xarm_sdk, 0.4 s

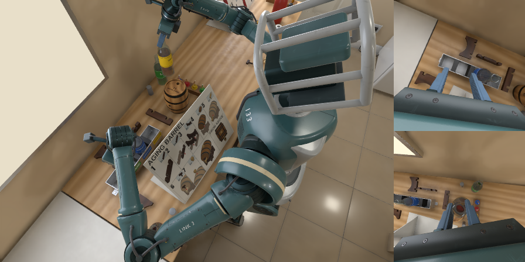R 570 -152 1172, 39 14 -91, 34 -94 0, 27. L 493 303 1045, 42 8 -91, 16 -99 -2, 50. Base. Camera 79 418 1766, 25 -41 -88, -88 -48 -3
right.set_servo_cartesian([569.8, -152.0, 1172.1, -179.8, -24.7, 19.8])
right.set_gripper_position(207)
left.set_servo_cartesian([493.1, 303.2, 1045.4, -179.0, -25.0, 8.9])
left.set_gripper_position(390)
base.move(0.0, 0.0, 0.0)

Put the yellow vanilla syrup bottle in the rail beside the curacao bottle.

right.set_servo_cartesian([552.5, -53.2, 1170.6, -179.6, -24.8, 30.5])
right.set_gripper_position(5)
left.set_servo_cartesian([492.6, 303.2, 1045.0, -179.0, -25.1, 8.9])
base.move(-0.2, -0.1, 0.0)
